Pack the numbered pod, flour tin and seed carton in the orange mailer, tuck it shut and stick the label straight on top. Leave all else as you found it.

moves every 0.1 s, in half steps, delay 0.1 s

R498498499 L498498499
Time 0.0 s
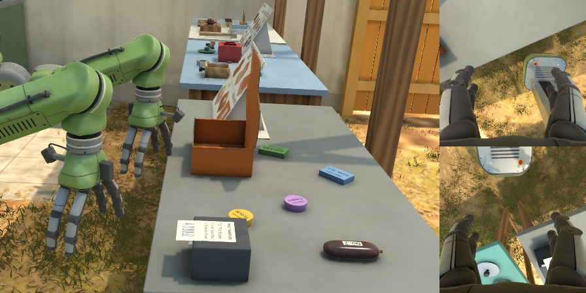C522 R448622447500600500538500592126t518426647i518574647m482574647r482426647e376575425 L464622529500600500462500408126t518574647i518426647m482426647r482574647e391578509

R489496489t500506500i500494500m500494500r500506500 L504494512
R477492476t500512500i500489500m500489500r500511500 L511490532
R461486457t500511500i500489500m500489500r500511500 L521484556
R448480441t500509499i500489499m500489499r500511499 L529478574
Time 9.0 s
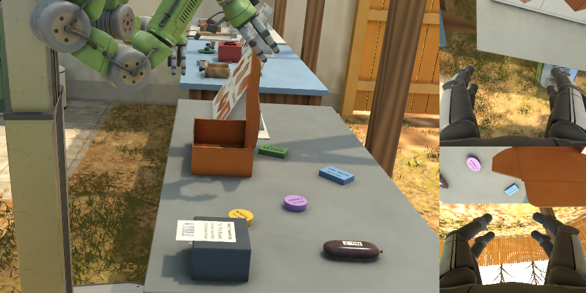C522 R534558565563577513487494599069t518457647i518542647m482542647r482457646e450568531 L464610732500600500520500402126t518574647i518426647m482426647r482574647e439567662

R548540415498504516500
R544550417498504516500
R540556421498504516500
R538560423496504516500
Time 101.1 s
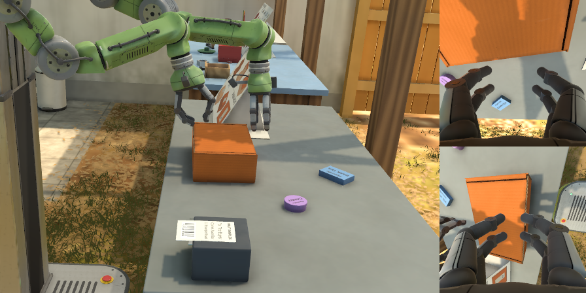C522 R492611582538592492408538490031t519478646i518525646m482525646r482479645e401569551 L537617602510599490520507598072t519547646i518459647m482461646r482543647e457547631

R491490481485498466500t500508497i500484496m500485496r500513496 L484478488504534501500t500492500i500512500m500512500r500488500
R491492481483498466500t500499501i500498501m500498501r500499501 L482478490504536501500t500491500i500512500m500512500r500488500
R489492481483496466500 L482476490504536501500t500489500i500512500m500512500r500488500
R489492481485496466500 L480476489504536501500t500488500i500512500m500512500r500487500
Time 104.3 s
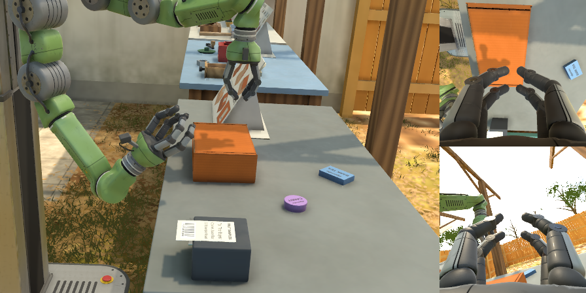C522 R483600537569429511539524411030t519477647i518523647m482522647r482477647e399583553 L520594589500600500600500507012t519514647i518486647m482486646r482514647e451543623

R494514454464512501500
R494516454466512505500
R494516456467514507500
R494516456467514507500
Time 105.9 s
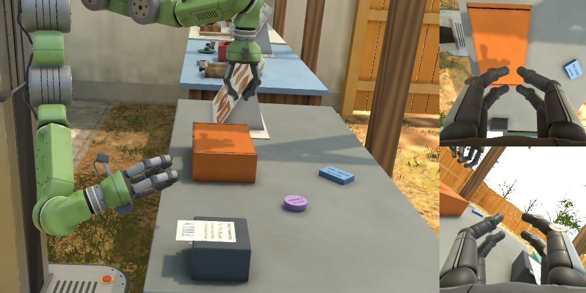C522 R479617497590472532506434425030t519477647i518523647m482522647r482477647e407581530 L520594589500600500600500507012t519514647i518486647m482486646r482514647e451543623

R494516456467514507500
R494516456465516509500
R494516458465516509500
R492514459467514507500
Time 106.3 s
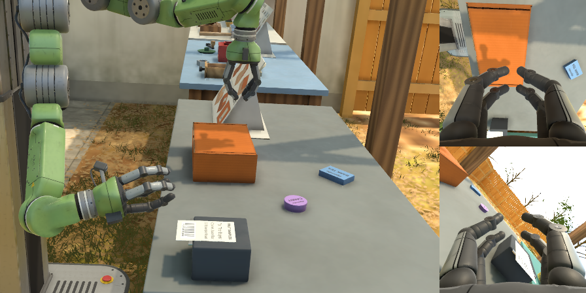C522 R479621487595485528503418443030t519477647i518523647m482522647r482477647e406580527 L520594589500600500600500507012t519514647i518486647m482486646r482514647e451543623

R492514457467514507500
R494516456467516509500
R494518458467516509500
R494516458467514509500
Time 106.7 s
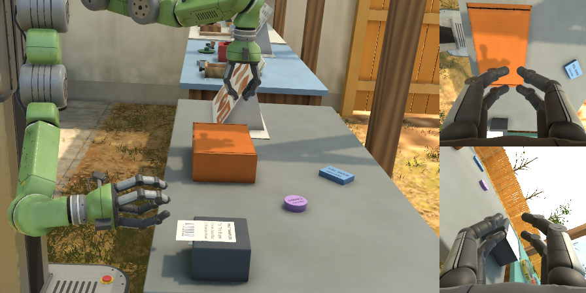C522 R478625477598496520503406465030t519477647i518523647m482522647r482477647e406579524 L520594589500600500600500507012t519514647i518486647m482486646r482514647e451543623

R494516458467514507500
R494516458467516507500
R494516458467516509500
R494516460467514509500
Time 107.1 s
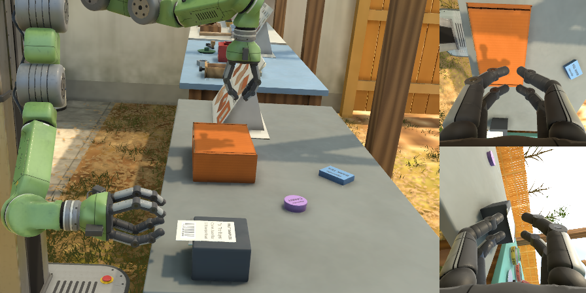C522 R477629467599505509506401489030t519477647i518523647m482522647r482477647e405578522 L520594589500600500600500507012t519514647i518486647m482486646r482514647e451543623

R494512471475510506500
R496504486488506504500
hold
hold
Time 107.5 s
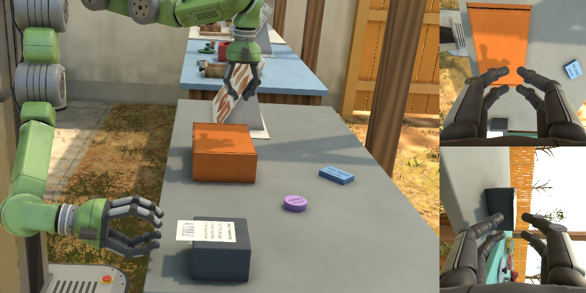C522 R476631463600509503509400500030t519477647i518523647m482522647r482477647e405578521 L520594589500600500600500507012t519514647i518486647m482486646r482514647e451543623

hold
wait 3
R499498504
hold
hold
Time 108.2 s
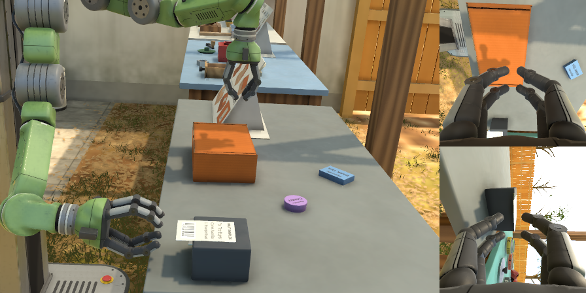C522 R476631463600509503509400500030t519477647i518523647m482522647r482477647e405578522 L520594589500600500600500507012t519514647i518486647m482486646r482514647e451543623

hold
R519498503500500498500
R539498503
R543496502
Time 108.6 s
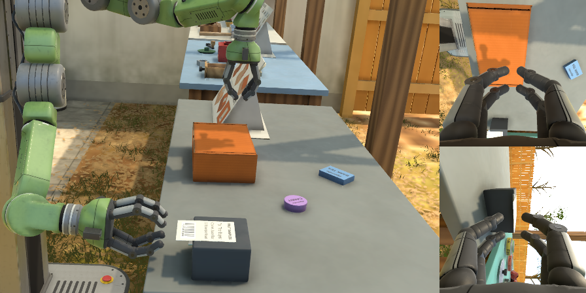C522 R481631464600508503508400500030t519477647i518523647m482522647r482477647e407578521 L520594589500600500600500507012t519514647i518486647m482486646r482514647e451543623

R535496503
R529498504
R525498503
R514496502
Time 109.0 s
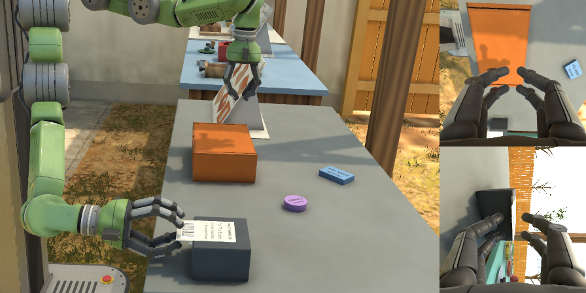C522 R488631464600508503508400500030t519477647i518523647m482522647r482477647e410577519 L520594589500600500600500507012t519514647i518486647m482486646r482514647e451543623

hold
hold
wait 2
Rt500504500i500497500m500496500r500503500
Rt500506500i500494500m500494500r500505500
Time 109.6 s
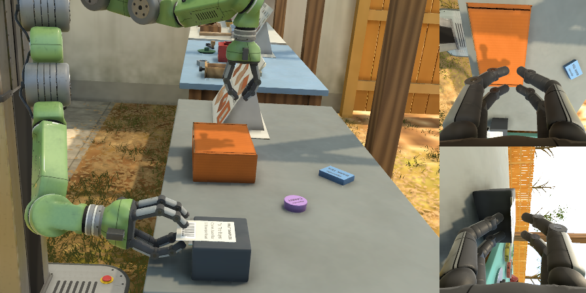C522 R489631464600508503508400500030t519477647i518523647m482522647r482478647e410577520 L520594589500600500600500507012t519514647i518486647m482486646r482514647e451543623

Rt500506500r500505500
Rt500506500i500494500m500494500r500505500
Rt500506500i500494500m500494500r500505500
Rt500506500i500494500m500494500r500505500
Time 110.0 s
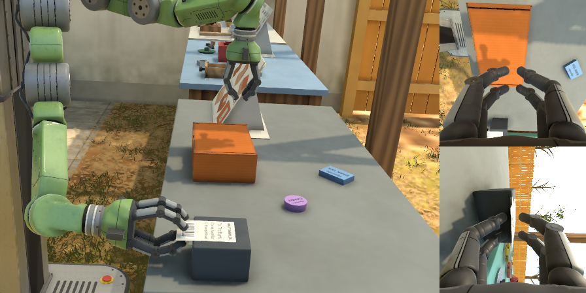C522 R489631464600508503508400500016t519485647i518517647m482516647r482483647e410577520 L520594589500600500600500507012t519514647i518486647m482486646r482514647e451543623

Rt500506500i500494500m500494500r500505500
Rt500506500i500494500m500494500r500506500
Rt500506500i500494500m500494500r500506500
Rt500505500i500494500m500494500r500506500
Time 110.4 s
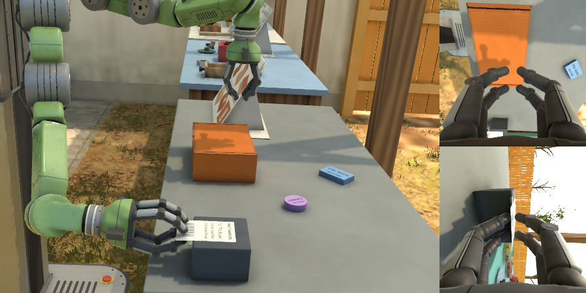C522 R489631464600508503508400500002t519492647i518510647m482509647r482489647e410577520 L520594589500600500600500507012t519514647i518486647m482486646r482514647e451543623

R496494501i500495499r500506499
R492478501t500505497i500494497m500494497r500505497 L498498502
R488456500t500511494i500486492m500485492r500513493 L501498504
R482438501t499516490i500478487m500478486r500522487
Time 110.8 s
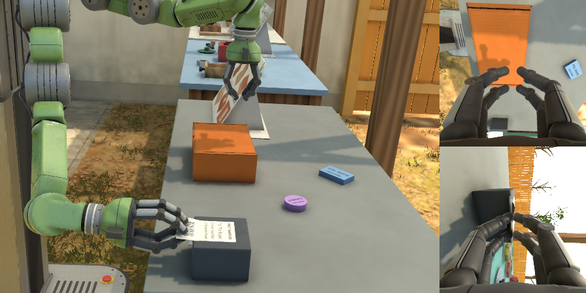C522 R488629464600508503508400500000t519494648i518507647m482506648r482492647e409577521 L520594589500600500600500507012t519514647i518486647m482486646r482514647e451543623

R483432508t499516491i500477487m500478487r500522488
R499448535499500496500i500478488
R519470560499500492500t500515492
R534488582501500490500m500480489
